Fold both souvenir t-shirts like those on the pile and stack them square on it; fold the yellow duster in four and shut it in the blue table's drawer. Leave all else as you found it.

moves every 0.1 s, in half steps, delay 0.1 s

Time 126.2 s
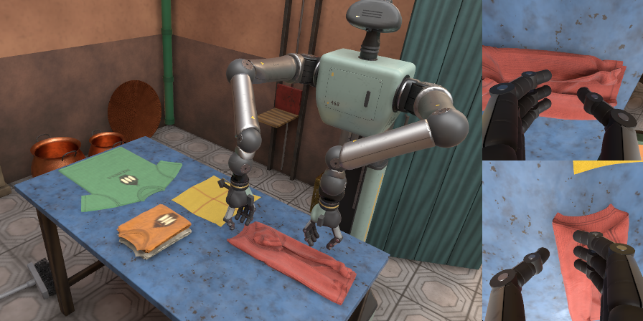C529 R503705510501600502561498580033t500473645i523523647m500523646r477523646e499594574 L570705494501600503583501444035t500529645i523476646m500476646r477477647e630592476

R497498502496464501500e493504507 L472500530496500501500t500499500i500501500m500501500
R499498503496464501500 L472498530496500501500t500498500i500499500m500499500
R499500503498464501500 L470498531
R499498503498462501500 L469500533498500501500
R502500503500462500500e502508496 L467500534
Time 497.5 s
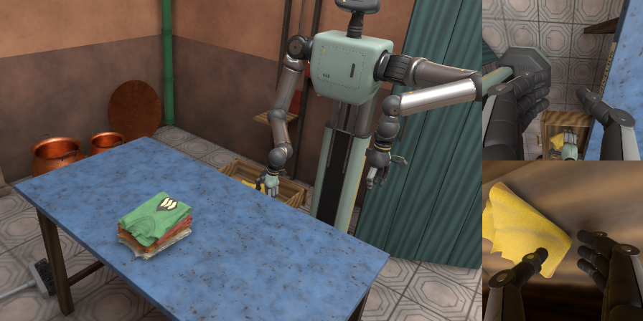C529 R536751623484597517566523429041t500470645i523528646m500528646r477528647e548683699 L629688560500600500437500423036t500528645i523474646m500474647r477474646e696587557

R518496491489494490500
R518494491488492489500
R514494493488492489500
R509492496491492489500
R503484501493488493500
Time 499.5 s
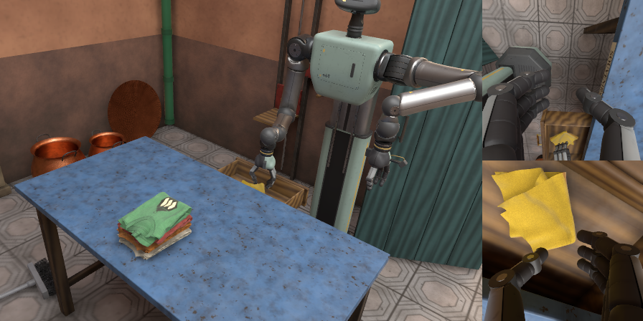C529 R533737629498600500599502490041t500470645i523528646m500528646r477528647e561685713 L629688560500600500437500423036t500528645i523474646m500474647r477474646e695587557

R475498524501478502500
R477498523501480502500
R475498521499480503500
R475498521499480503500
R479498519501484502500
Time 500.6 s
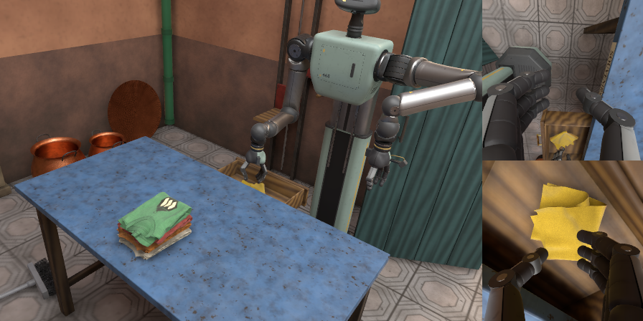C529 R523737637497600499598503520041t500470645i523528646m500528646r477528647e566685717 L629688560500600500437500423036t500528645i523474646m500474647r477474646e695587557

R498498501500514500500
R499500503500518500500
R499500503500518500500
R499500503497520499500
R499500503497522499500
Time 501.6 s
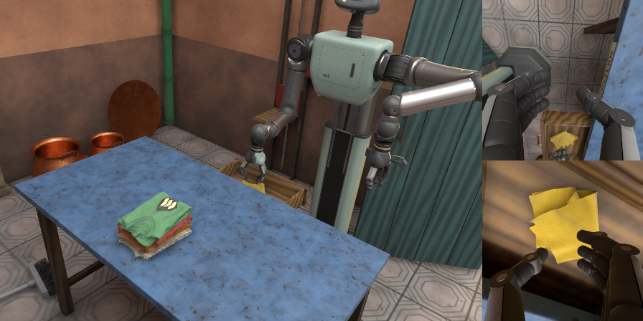C529 R522738638497600500599503484041t500470645i523528646m500528646r477528647e563685717 L629688560500600500437500423036t500528645i523474646m500474647r477474646e695587557

R501504504500530500500
R498504504497532499500
R499504503497532499500
R501506504499534498500
R499506503500534500500
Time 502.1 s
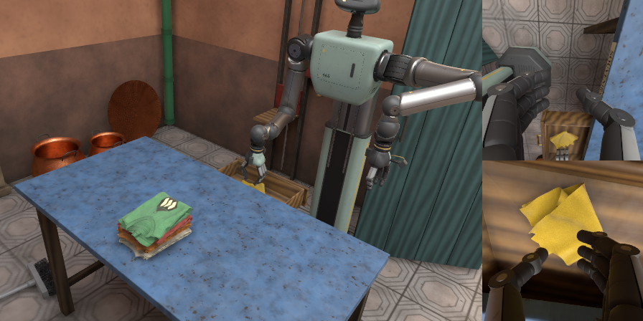C529 R522739638497600501589503455041t500470645i523528646m500528646r477528647e561685718 L629688560500600500437500423036t500528645i523474646m500474647r477474646e695587557

R499506503500534500500
R499506503499536498500e488498493
R499506503499536498500
R499508503498536501500
R501508504498534501500
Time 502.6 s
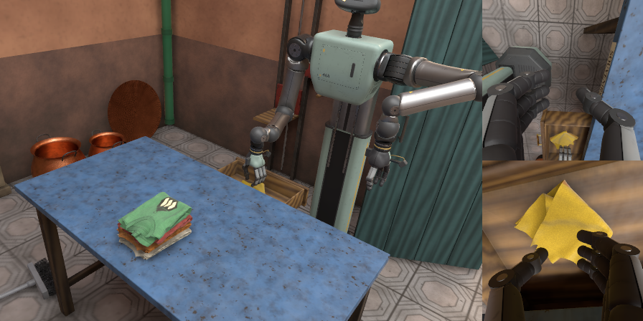C529 R522741638498600503569503428041t500470645i523528646m500528646r477528647e559685716 L629688560500600500437500423036t500528645i523474646m500474647r477474646e695587557

R501508504499532498500
R499508503499532498500
R499510503499532498500
R499512503497530499500
R501512504497528499500
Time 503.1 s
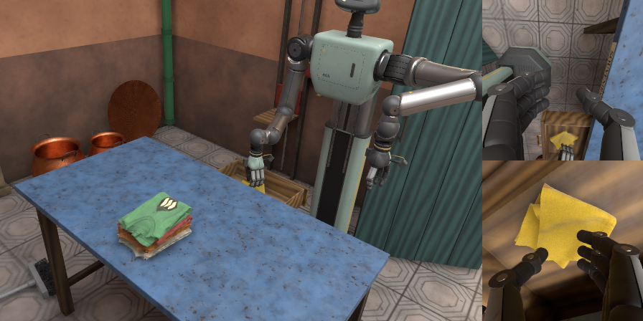C529 R522744639499600503544503410041t500470645i523528646m500528646r477528647e559685715 L629688560500600500437500423036t500528645i523474646m500474647r477474646e695587557

R501512504500528500500
R501512504500528500500
R499514503499528498500
R499514503499526498500
R501512502498524501500
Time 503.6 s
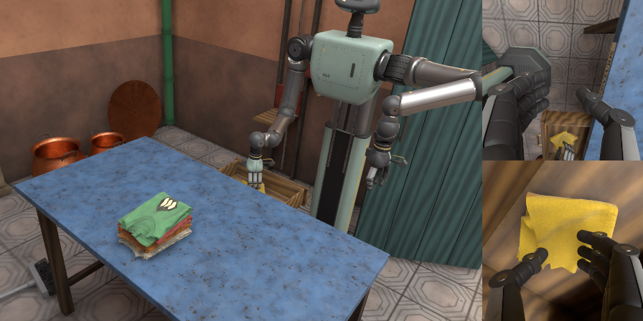C529 R523748639500600503518503402041t500470645i523528646m500528646r477528647e561685713 L629688560500600500437500423036t500528645i523474646m500474647r477474646e695587557

R499512503498524501500
R499512503500518500500
R499510503500512500500
R499512503500508500500
R499512503
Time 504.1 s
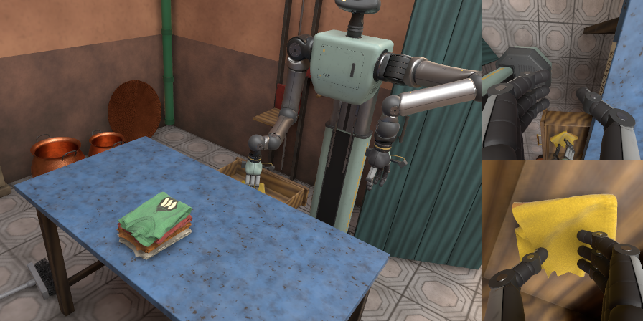C529 R523751639500600503499503400041t500470645i523528646m500528646r477528647e564685711 L629688560500600500437500423036t500528645i523474646m500474647r477474646e695587557

R501510502500504500500
R501508502498504501500
R498508501498504501500
R499508503500504500500
hold
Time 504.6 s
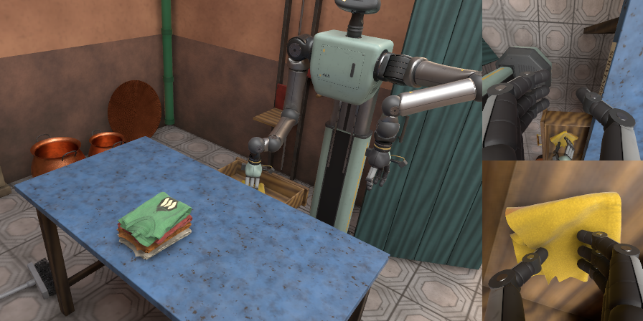C529 R523754639500600502494502400041t500470645i523528646m500528646r477528647e566686709 L629688560500600500437500423036t500528645i523474646m500474647r477474646e695587557

hold
hold
hold
R498500501
R498502501
R500502500499504498500
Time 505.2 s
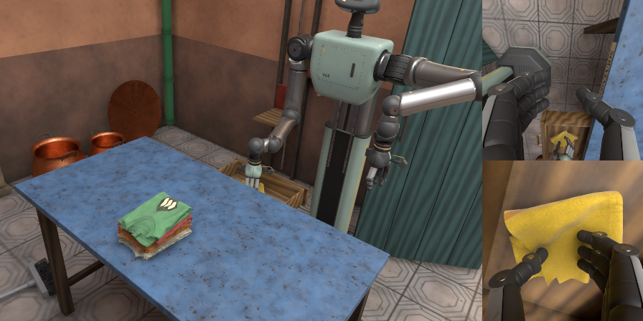C529 R523755639500600503494503400040t500470645i523528646m500528646r477528647e567686709 L629688560500600500437500423036t500528645i523474646m500474647r477474646e695587557

R501500502499508498500
R500500500500514500500
R501500497500518500500
R501500497500522500500
R501500494498526501500i500501501
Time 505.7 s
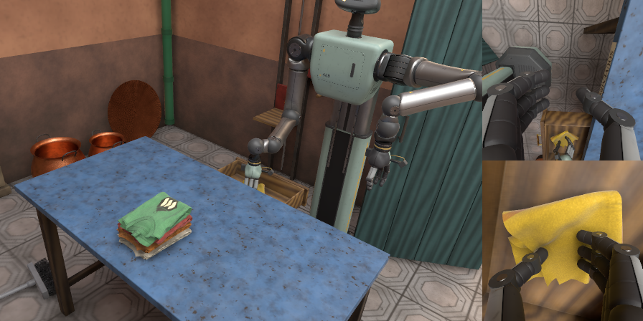C529 R523755638501600503484503401040t500470645i523527646m500528646r477528647e567686707 L629688560500600500437500423036t500528645i523474646m500474647r477474646e695587557

R501500494498528501500
R503500493499528498500
R503500493499528498500
R501500494500528500500i500502500e498498475
R502500496500526500500
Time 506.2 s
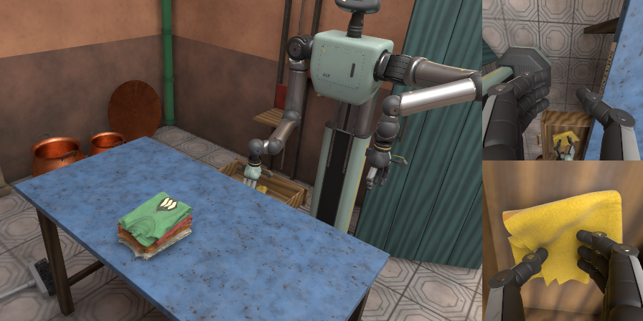C529 R523755636501600502459502409040t500470645i523527647m500528646r477528647e567685703 L629688560500600500437500423036t500528645i523474646m500474647r477474646e695587557

R502500496500520500500
R501500497500514500500
R500500500500510500500
hold
R499500503500502500500t500499500
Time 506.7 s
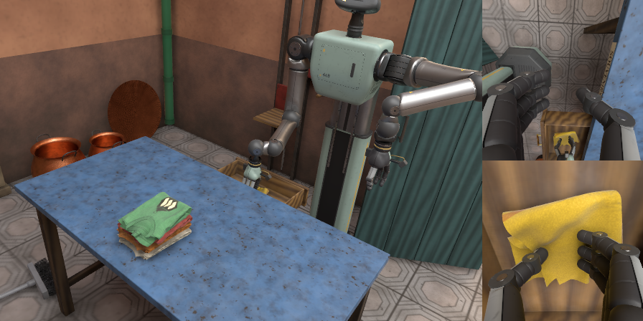C529 R524755635501600502444503417040t500470645i523528647m500528646r477528647e567685700 L629688560500600500437500423036t500528645i523474646m500474647r477474646e695587557

hold
hold
R501496502t500504500i500497500m500497500r500496500
R501490502t500507500i500493500m500494500r500493500
R499486503500502500500t500510500i500490500m500491501r500490500
R497484502497504499500t500505500i500495500m500491501r500495500
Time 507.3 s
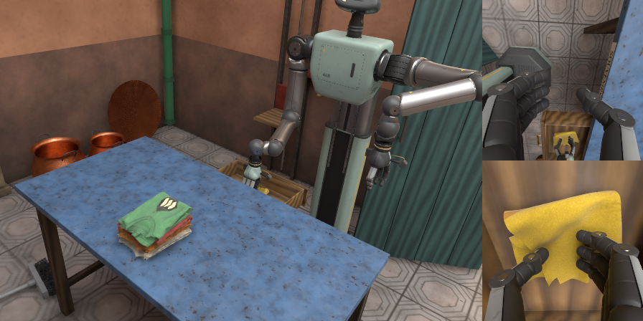C529 R524754635502600502443503418036t500473645i523526647m500526646r477525647e565685701 L629688560500600500437500423036t500528645i523474646m500474647r477474646e695587557

R497482502497504499500t500505500i500495500m500496500r500495500
R498482504500504500500t500501500i500499500r500499500
R496484505500506500500t500507498i500496499m500497499r500496499
R493486507500508500500t500501500i500499500m500498500r500498500
R486488512499514498500t500502500i500499500m500499500e483500511
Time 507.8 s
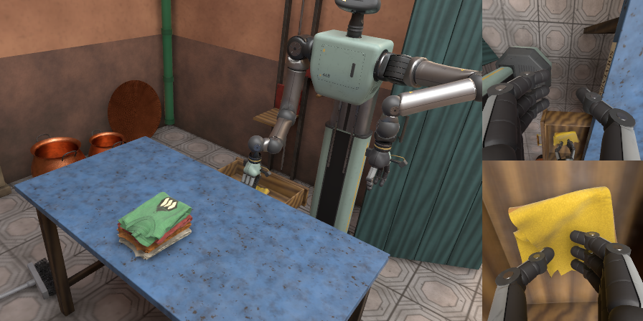C529 R523750635501600502440502420021t500480645i523518646m500518646r477518647e560685704 L629688560500600500437500423036t500528645i523474646m500474647r477474646e695587557

R478488514499518498500t500506498i500496499m500497499r500496499e486500512
R473488518500520500500t500501500i500499500m500499500r500499500e489498509
R469490518500520500500t500505498i500497499m500497499r500497499e494498506
R472496519500520500500t500498502i500501501m500501501r500502501e496500501
R477498515500518500500
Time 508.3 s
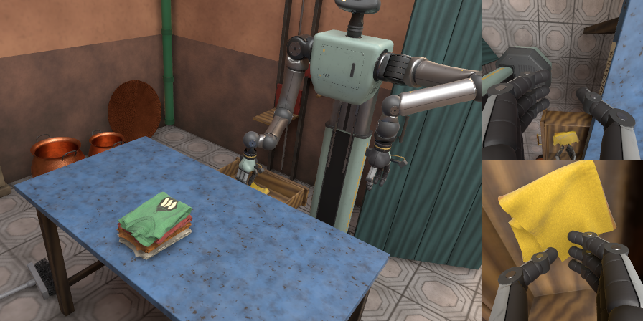C529 R517747639502600502427503431014t500484644i523516646m500516646r477515646e556685707 L629688560500600500437500423036t500528645i523474646m500474647r477474646e695587557

R477500515501518502500
R478504514501518502500t500499500r500501500
R480508513501516502500t500499500
R483508511501516502500
R483508511501514502500
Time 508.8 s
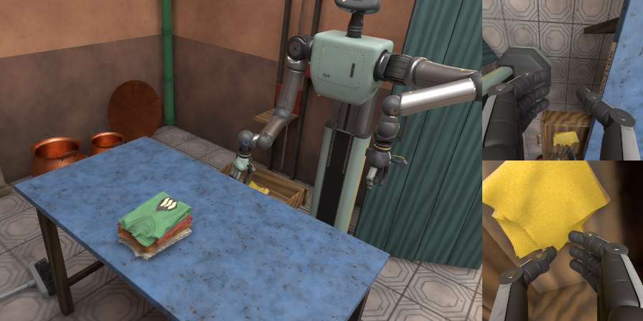C529 R511748642501600503417503444017t500482645i523517647m500517647r477516647e555685706 L629688560500600500437500423036t500528645i523474646m500474647r477474646e696587557

R486510512501514502500
R489510509501512502500
R491508508501508502500
R493504504500504500500
hold
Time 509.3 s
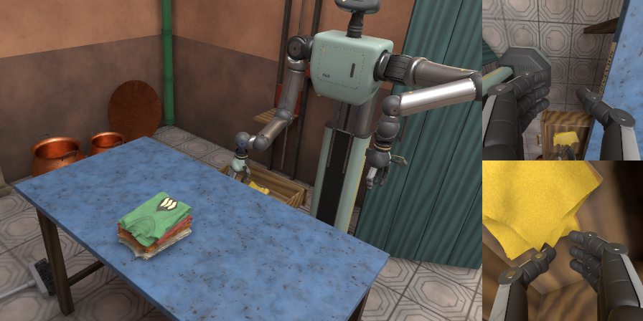C529 R507751644500600504411502455017t500482645i523517647m500517647r477516647e557685703 L629688560500600500437500423036t500528645i523474646m500474647r477474646e696587557

hold
hold
hold
R503500501500496500500
R503502498500494500500
R503502498498494501500
